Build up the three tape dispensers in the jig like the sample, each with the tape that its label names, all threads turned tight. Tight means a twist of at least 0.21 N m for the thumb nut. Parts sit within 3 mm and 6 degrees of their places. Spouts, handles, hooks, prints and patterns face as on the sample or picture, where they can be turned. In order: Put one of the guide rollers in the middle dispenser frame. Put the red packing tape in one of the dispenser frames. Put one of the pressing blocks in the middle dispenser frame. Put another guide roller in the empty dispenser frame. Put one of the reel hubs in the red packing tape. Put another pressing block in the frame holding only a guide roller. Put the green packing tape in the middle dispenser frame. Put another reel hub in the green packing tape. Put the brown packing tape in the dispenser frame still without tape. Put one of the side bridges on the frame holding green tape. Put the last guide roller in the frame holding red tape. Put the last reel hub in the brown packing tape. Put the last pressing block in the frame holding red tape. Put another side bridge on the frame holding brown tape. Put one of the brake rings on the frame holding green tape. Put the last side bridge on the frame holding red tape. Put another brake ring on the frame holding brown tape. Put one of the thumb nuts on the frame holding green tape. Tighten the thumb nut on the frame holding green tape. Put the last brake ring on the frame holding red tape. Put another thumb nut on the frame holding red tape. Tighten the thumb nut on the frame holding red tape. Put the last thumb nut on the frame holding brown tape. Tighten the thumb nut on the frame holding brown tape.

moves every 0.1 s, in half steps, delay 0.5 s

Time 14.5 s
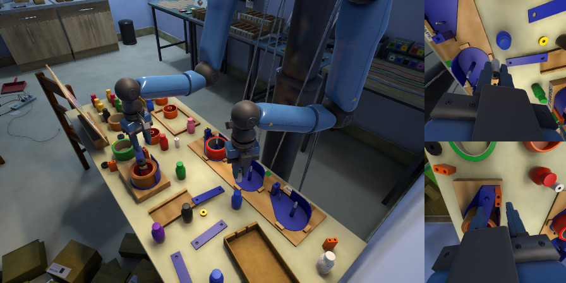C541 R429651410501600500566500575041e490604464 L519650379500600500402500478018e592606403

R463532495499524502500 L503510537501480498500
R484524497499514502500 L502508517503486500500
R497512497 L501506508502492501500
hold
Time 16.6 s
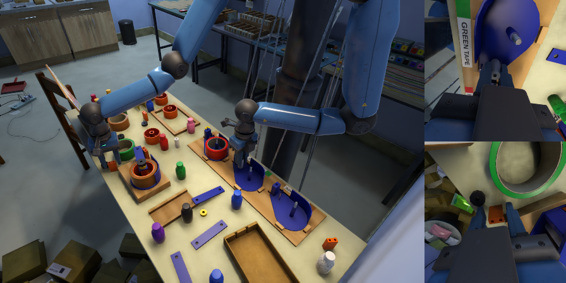C541 R400671406500600500592500539041e463590450 L524668408500600500420500441018e602604393

hold
hold
hold
hold
hold
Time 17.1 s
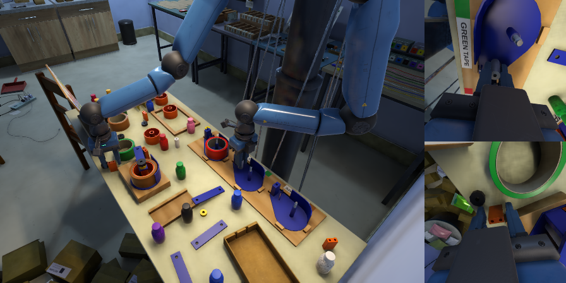C541 R400671406500600500592500539040e463590450 L524668408500600500420500441018e602604393

R500478500 L500502500500500500510
R500454500 L500502500500500500506
R501432498500498500500
R505416497500496500500
R512422492501494498500
R519438487501494498500
R521466484500492500500
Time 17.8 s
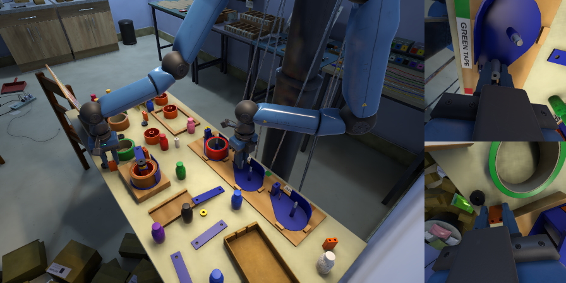C541 R400669406500600500592500539027e464590450 L524668408500600500420500441018e602604393

R521494484500490500500 L500498500
R516504487 L500486500
R508502494500498500500 L500472500
R504500498500498500500 L500456500
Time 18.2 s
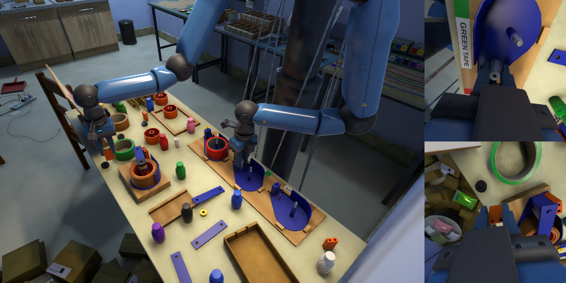C541 R401653405500600500591500542027e466593452 L523669408500600500420500441024e602604393

L500448500
R500500500 L500456500
L500468500
L500482500
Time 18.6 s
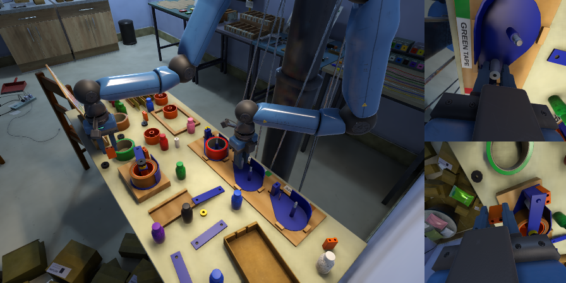C541 R405649402500600500588500547027e469593451 L524667408500600500420500441024e602604393

hold
hold
B499500500
B492497500
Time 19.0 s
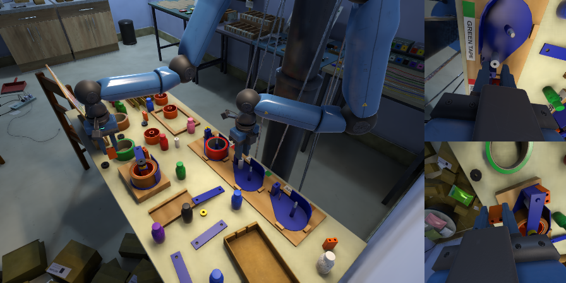C541 R406649402500600500588500547027e469593451 L523658408500600500420500441024e602604393

L502500501 B479492500
B466487500
B457483500
R507492511497500500500 B452481500
B452482500
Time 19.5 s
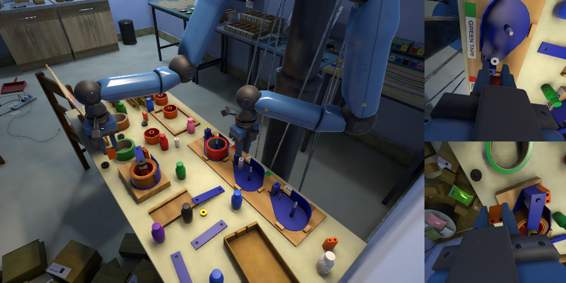C541 R406649402500600500588500547027e469593451 L523655408500600500420500441024e602604393

B459484500
B470488500
B484494500
hold
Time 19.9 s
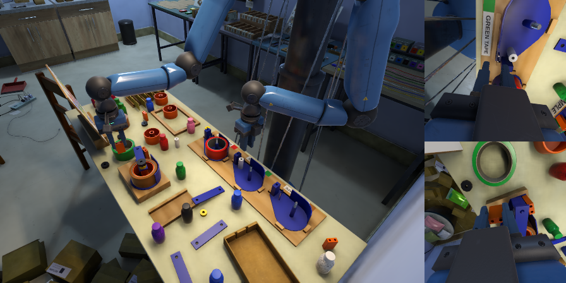C541 R410650410500600501588499547027e476593463 L528656416500600501420501441024e609604405

hold
hold
hold
hold
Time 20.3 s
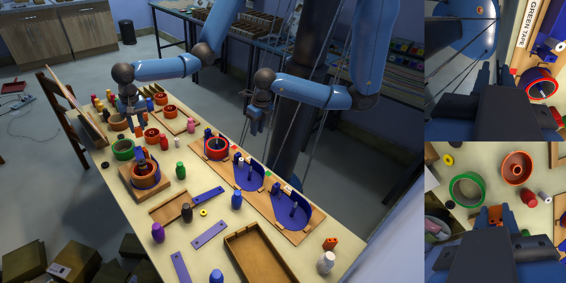C541 R422648432500600499588501547027e485593481 L540655438500600500420499441024e618604422

hold
hold
hold
hold
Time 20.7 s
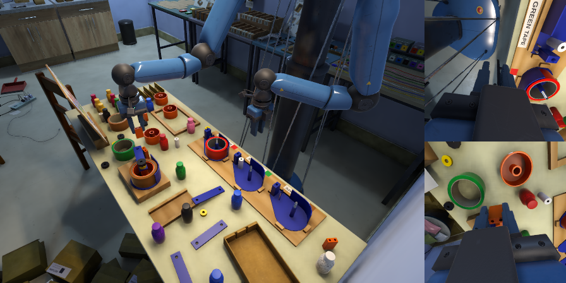C541 R422649432500600500588500547027e486593481 L540656438500600500420500441024e619604423

hold
R502498501500492500500 L501496483500506500500
R503496503500482500500 L502492463500512500500
R507496501500474500500 L503494437500514500500
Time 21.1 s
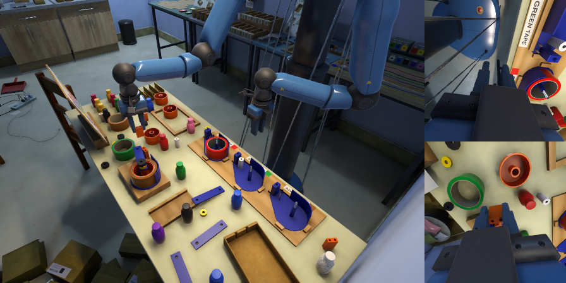C541 R423649433500600500588500547027e486593481 L541655439500600500420500441024e619604423

R510496498500468500500 L502496413500516500500
R513496497500464500500 L501498402498516499500
R515496497500464500500 L499498398497516500500
R518498497500464500500 L499498398497516500500
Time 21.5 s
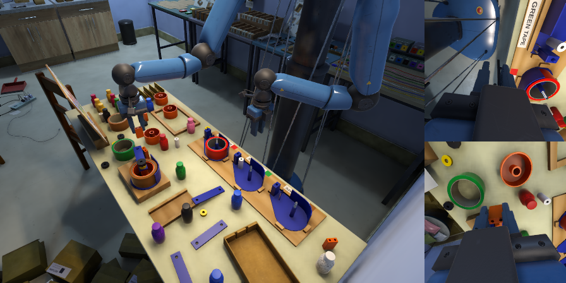C541 R423649432500600500587500550027e486593481 L541655437500600500418500442024e619604424

R521498499500464500500 L501498399498516499500
R523496498500464500500 L503500399498516499500
R524498496500464500500 L502500398497514500500
R525498495501464498500 L500500396497514500500
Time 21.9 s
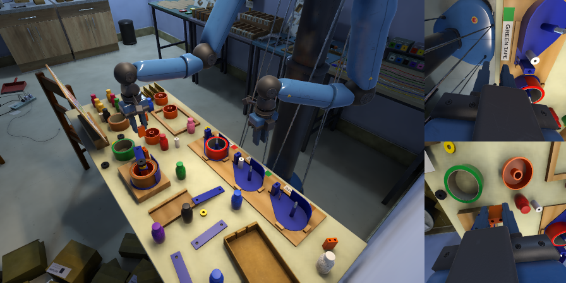C541 R425648432500600500573500569027e487594482 L541654420500600501412501452024e619604433

R525498495501464498500 L501502399500516500500
R527498496500464500500 L499502401500518500500
R528500497500464500500 L500502406498516499500
R528498497500466500500 L500504428498514499500
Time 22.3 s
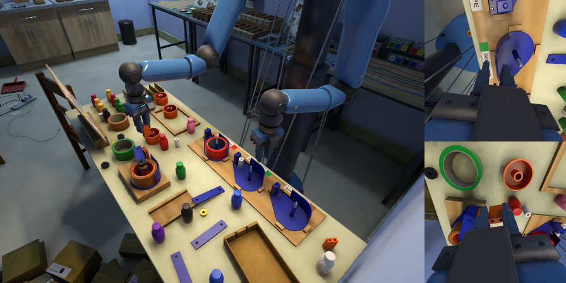C541 R429647432500600500551500586027e491596483 L541654397500600501407501463024e609606438

R528498497500466500500 L500506453497514500500
R531500497500464500500 L501504477
R529498496500464500500
R529498496500464500500 L500498500
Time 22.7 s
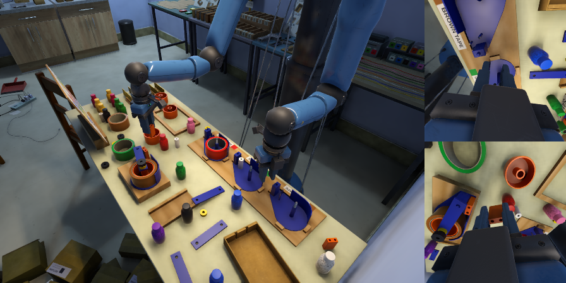C541 R435647431500600500525500597027e494598484 L541654375500600501403500474024e596607431

R529498496498464499500
R529498496500464497500
R532500496501464498500
R532500496500464500500
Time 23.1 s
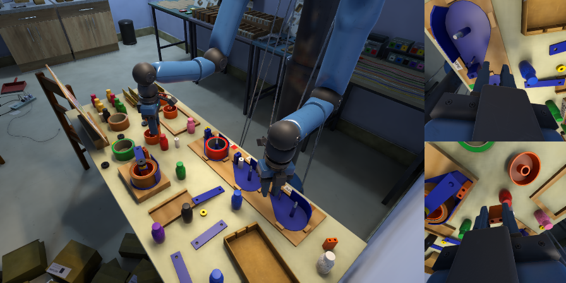C541 R441647430500600500498500600027e498600485 L542656363500600500401500483024e591607425

R531498497500464500500
R532498496500464500500
R532500496500464500500
R532500496500464500500
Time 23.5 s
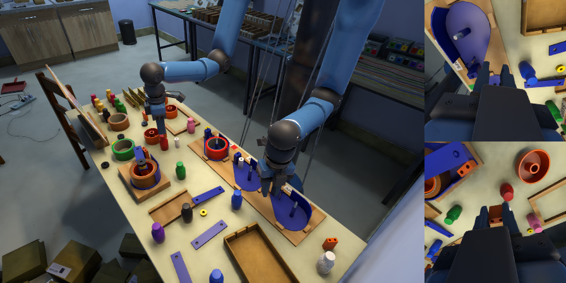C541 R448647429500600500470500595027e501601487 L542655363500600500401500483024e591607425

R532500496500464500500
R532500496500464500500
R532498496500464500500
R534498497500464500500
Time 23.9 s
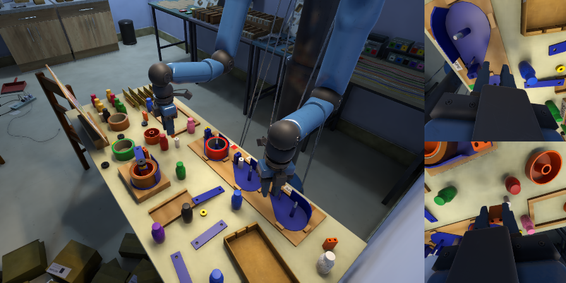C541 R455647428500600500445500583027e505602488 L542655363500600500401500483024e591607425

R534500497500464500500
R532500496498464499500
R532500496498464499500
R532500496501464498500
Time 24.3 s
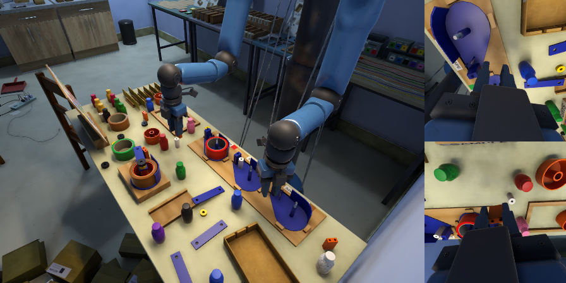C541 R462647427500600500424500564027e509604490 L542655363500600500401500483024e591607425

R534500494501464498500
R534498494500464500500
R531498497500468500500
R518500500500480500500
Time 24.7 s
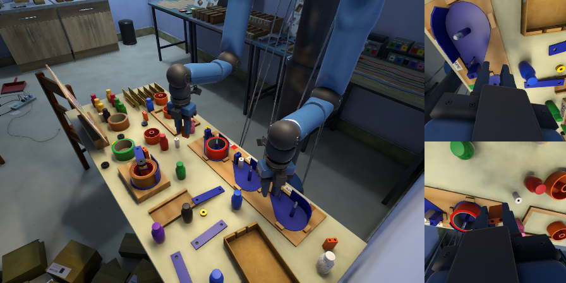C541 R469647426500600500409500541027e512605492 L542655363500600500401500483024e591607425

R506500499
hold
hold
R514500499500486500500
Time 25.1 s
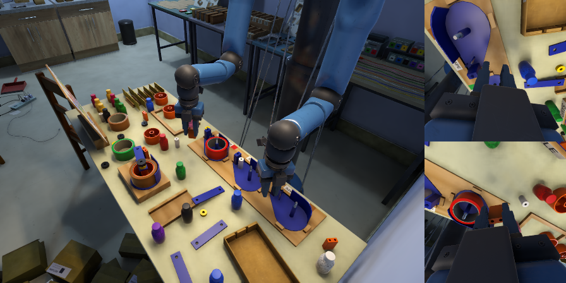C541 R477647425500600500401500514027e515605493 L542655363500600500401500483024e591607425

R529500496500470500500
R535500495500464500500
R532498496500464500500
R532500496500462500500
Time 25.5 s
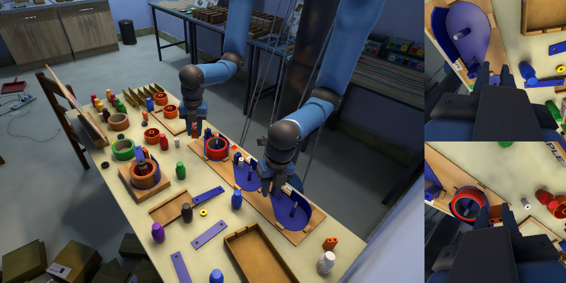C541 R479647424500600500400500505027e515605493 L542655363500600500401500483024e591607425

R532502496500464500500
R532500496498464499500
R532500496498464499500
R532500496500464500500
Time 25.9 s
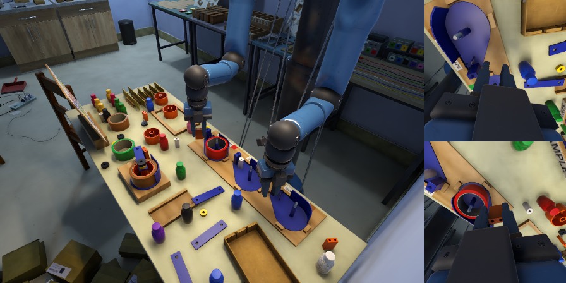C541 R484647424500600500401500487027e517606494 L542655363500600500401500483024e591607425

R532500496500464500500
R532500496500464500500
R532502496500464500500
R531502497500464500500
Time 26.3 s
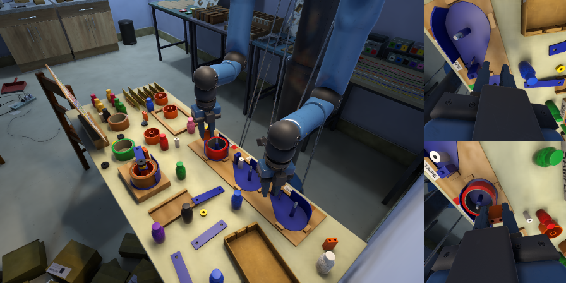C541 R490647423500600500407500462027e519606496 L542655363500600500401500483024e591607425

R531500497500464500500
R531500497501464498500
R529502496501464498500
R529502496500464500500
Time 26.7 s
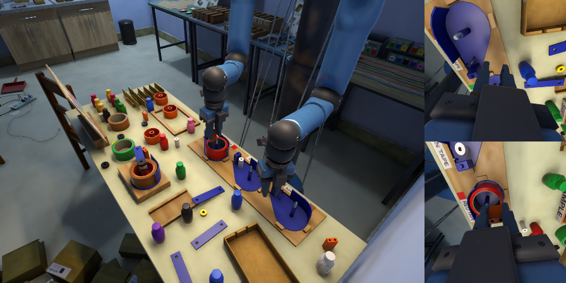C541 R498647422500600500421500438027e520606497 L542655363500600500401500483024e591607425

R529502496498464499500
R529502496498464499500
R529502496500464500500
R527502496500466500500
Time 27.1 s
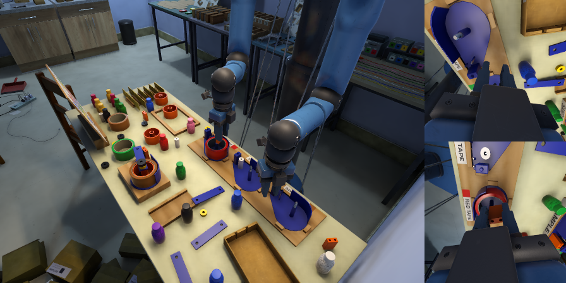C541 R505647421500600500442500419027e522606497 L542655363500600500401500483024e591607425

R527502496500464500500
R527504496500464500500
R527504496500464500500
R525504498500464500500
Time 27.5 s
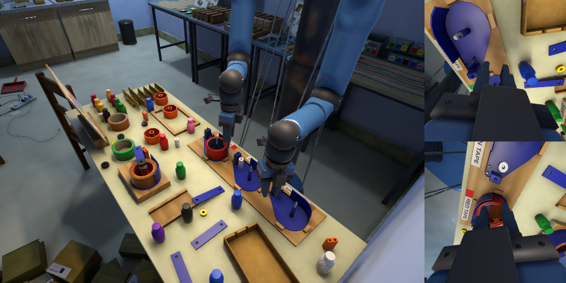C541 R512648420500600500470500405027e523606497 L542655363500600500401500483024e591607425

R524504496500464500500
R521504497498464499500
R521506497498464499500
R520508498500464500500
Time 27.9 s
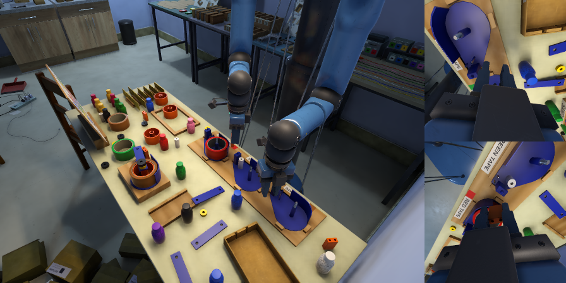C541 R517649419500600500494500400027e524606497 L542655363500600500401500483024e591607425

R517506498500464500500
R514508499500464500500
R511510499500466500500
R506506499500476500500
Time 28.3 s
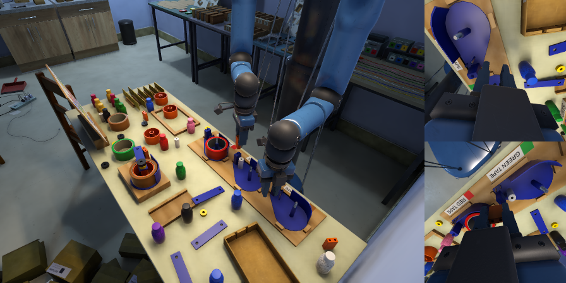C541 R523650418500600500522500402027e524606497 L542655363500600500401500483024e591607425

R503504500500484500500
R500504500500490500500
hold
R500500500500498500500
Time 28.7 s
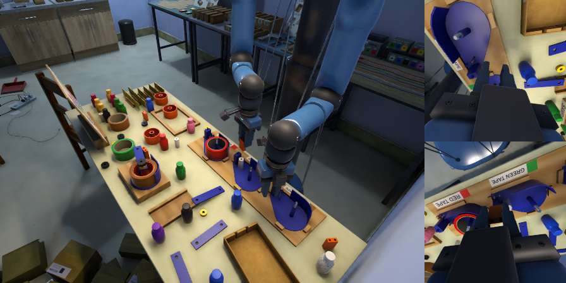C541 R527652418500600500551500414027e525606497 L542655363500600500401500483024e591607425

hold
hold
R499514502
R499530502
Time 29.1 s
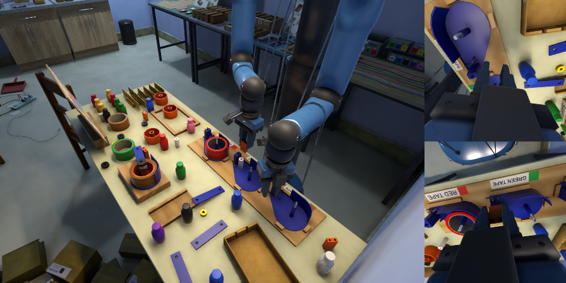C541 R528653417500600500563500422027e525606497 L542655363500600500401500483024e591607425

R500540500
R500540500
R500530500
R500520500
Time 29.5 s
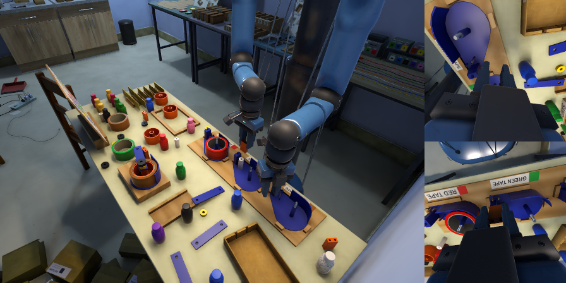C541 R528653417500600500564500423027e525606497 L542655363500600500401500483024e591607425

R500518500
R500520500
R500520500
R500516500
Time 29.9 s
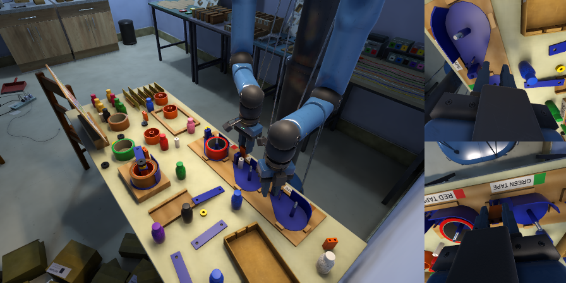C541 R528661418500600500564500423027e525606497 L542655363500600500401500483024e591607425

hold
hold
R500502500500498500510
R500502500500498500508
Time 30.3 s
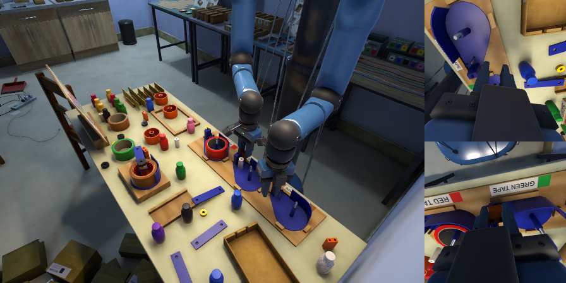C541 R528666418500600500564500423027e525606497 L542655363500600500401500483024e591607425

hold
hold
hold
hold
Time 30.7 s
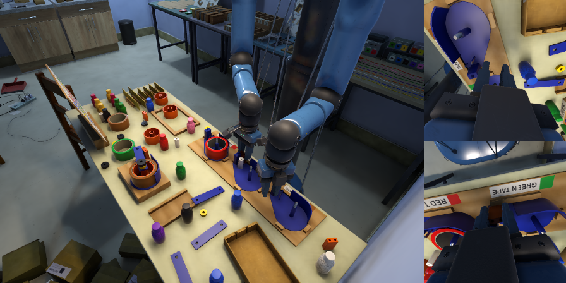C541 R528668417500600500564500423027e525606497 L542655363500600500401500483024e591607425

R500494500
R500476500
R500460500500502500500
R499458502500504500500
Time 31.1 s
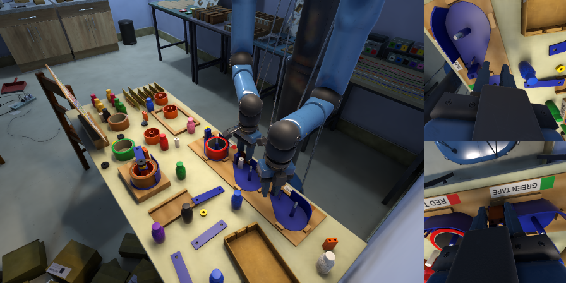C541 R528668417500600500565500424035e525606497 L542655363500600500401500483024e591607425

R494466508500508500494
R474472528500518500500
R454476550500526500500 L497500503500500500504
R439484567500528500500 L483500517
R432490576500526500500 L465500533
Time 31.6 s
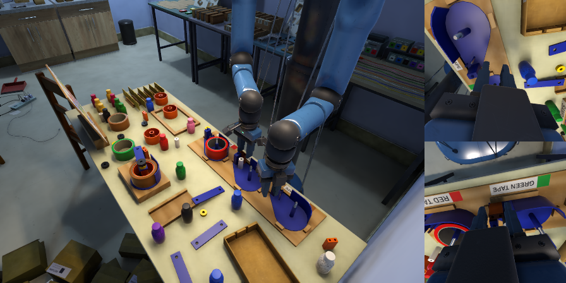C541 R528663417500600500564500423035e525606498 L542655363500600500401500483024e591607425

R428494578502526501500 L445500551
R428498578502524501500 L432500563
R428500578502524501500 L425502568
R429500576502522501500 L423502568
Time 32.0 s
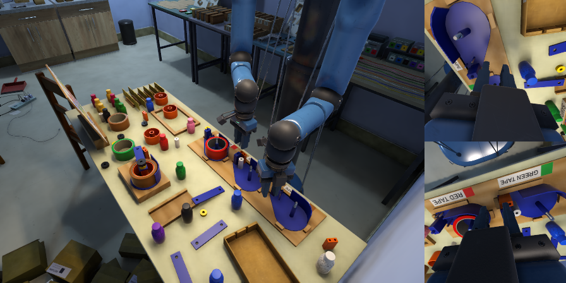C541 R524657422500600499556500417029e524607503 L542655363500600500401500483024e591607425

R429500576500522500500 L423500568
R428502578500522500500 L424500570
R425502578502522501500 L423500571
R426500576502522501500 L423498571
